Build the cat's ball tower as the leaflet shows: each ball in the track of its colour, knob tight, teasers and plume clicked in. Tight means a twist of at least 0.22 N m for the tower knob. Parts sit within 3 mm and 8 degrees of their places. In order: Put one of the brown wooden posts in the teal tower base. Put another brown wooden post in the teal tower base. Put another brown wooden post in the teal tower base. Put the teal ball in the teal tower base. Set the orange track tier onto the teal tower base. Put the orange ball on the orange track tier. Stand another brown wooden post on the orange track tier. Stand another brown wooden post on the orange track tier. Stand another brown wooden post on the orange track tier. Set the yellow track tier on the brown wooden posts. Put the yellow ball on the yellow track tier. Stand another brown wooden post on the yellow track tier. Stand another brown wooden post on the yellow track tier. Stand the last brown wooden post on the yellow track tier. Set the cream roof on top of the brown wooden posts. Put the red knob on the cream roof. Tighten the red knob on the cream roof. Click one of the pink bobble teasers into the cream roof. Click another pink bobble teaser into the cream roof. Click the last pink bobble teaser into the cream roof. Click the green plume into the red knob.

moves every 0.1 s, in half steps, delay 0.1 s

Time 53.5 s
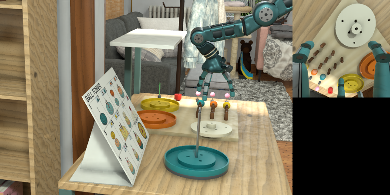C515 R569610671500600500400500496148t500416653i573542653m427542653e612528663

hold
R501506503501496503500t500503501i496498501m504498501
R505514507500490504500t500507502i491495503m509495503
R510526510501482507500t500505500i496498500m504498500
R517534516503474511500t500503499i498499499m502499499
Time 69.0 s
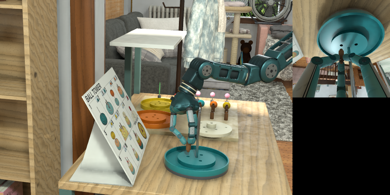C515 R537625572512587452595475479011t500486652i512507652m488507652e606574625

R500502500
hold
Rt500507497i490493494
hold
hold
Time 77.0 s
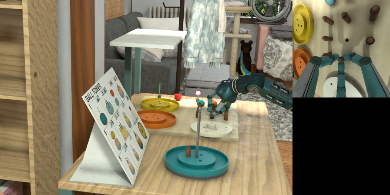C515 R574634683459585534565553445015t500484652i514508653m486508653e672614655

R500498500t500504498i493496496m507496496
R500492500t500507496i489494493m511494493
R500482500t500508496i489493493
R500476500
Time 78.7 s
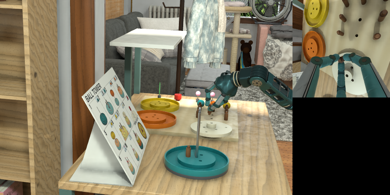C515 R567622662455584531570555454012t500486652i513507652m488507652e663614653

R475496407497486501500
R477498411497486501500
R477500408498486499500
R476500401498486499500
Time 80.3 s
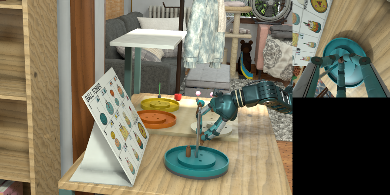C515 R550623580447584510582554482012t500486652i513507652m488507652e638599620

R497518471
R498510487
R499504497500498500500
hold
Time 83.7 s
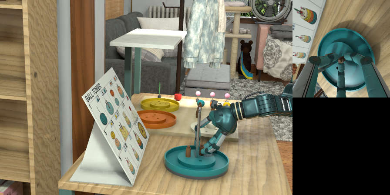C515 R549631575448585511583553485020t500482652i516509652m484509653e637597616

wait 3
R500492500t500497501i502501500m498501500
R500482500
R500472500t500498500i502501500
R501466503
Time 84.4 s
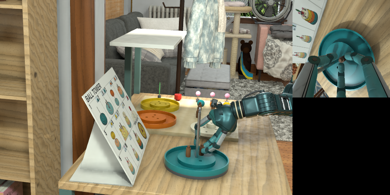C515 R549629575448585511583553485024t500479653i517510652m482510653e637597616

R501464519498506499500
R501468541497514501500
R502476564499520502500
R501486582500524500500
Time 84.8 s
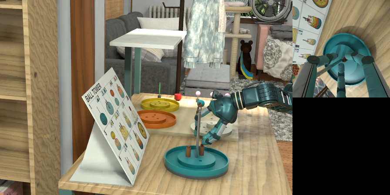C515 R549622579448585512583553481026t500479652i518511652m481511653e636597617

R503496597502526501500
R503500604503526499500
R504504607503526499500
R503504608501526498500
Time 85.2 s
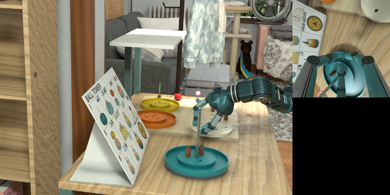C515 R550621598451584521578554467026t500479652i518511652m481511653e637601624

R505506609503526499500
R506504608502526501500t500499500i501501500m499501500
R509504607502524501500
R509504607502524501500
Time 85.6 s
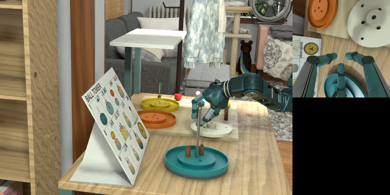C515 R551621620456584530571554454026t500479652i518511652m481511653e639605632

R509506607503524499500
R509506607503526499500t500499500
R511504608500526500500
R512504609502524501500i501500500
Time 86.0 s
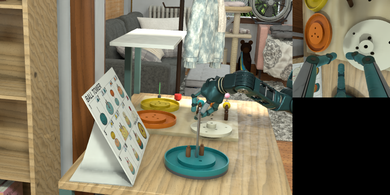C515 R553623643462584538562554443028t500478652i519511653m480511653e640607640

R512504609502524501500
R513504607502524501500
R514506601500524500500
R514508593500524500500
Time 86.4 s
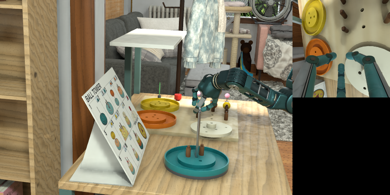C515 R555623665468584544551554433029t500477652i520511653m480511653e641608646

R512510579499522502500
R511512565499518502500
R508516545500512500500
R506516528498508499500
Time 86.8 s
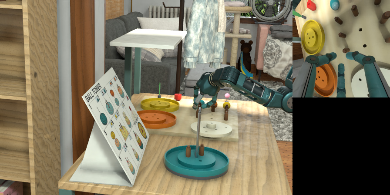C515 R558625682475584547540553426029t500477652i520512653m480511653e641609651

R502510513
hold
R500500500
hold
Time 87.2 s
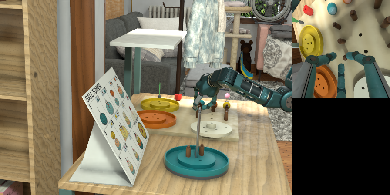C515 R559628686477585547538553424029t500477652i520512653m480511653e641609652

R500502500
R501512498500502500500
R501522498
R501524498
R500522500t500502500i497499500m503498500
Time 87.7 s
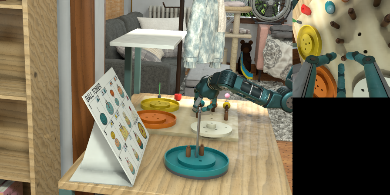C515 R559631686477585548537553423029t500477652i520512653m480511653e641609652

R500516500t500504500i496497500m505497500
R500512500t500504500
Rt500504500i495497500m505497500
R498502499t500504500i495497500m505497500
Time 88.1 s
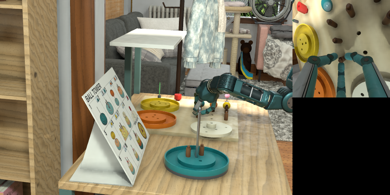C515 R559634686477585548537553423021t500481652i516509653m485509653e642609652

Rt500504501i495497500m505497500
R500500500t500504501i495497500m505497500
Rt500501499i497498498m503498498
Rt500504497i493496496m507496496
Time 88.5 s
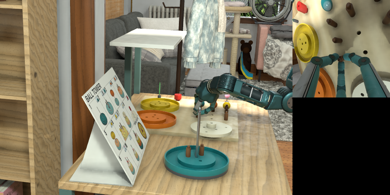C515 R559634686477585548537553423013t500484654i513508654m488507654e642609652

R499498502t500508495i489494493m511494493
R499490502i489493493m512493493
R500480500
R500476500
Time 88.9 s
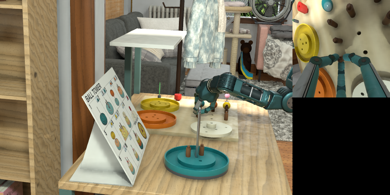C515 R559633686477585547537553423012t500485652i512507652m489507653e642609652

R500484500
hold
hold
R500488500
R500476496
